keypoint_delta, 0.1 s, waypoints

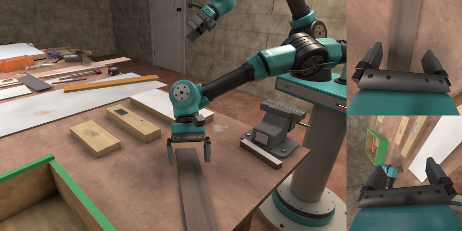R 73 127 982, -71 58 -40, 0 57 82, 94. L 41 413 529, 4 78 -62, -100 -1 -8, 94. Camera 471, -1 46 89, 100 1 0

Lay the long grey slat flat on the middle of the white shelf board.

L496505507501501500501501500
